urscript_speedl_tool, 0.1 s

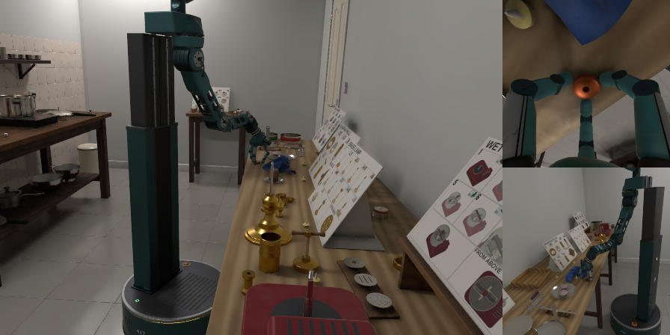R 53 519 2032, 0 100 0, -98 0 -18, 43, tips 0 -30 153, 26 15 152, -26 15 152. Base. Camera 535, 1 26 96, 100 -4 0

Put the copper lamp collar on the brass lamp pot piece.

speedl(in_tool([0.000, 0.000, 0.000, 0.00, 0.00, 0.00]), a=5)
rq_move(192)
set_thumb([0.000, 0.064, 0.005])
set_index([-0.046, -0.024, 0.004])
set_middle([0.046, -0.024, 0.004])
set_base([0.000, 0.000, 0.00])
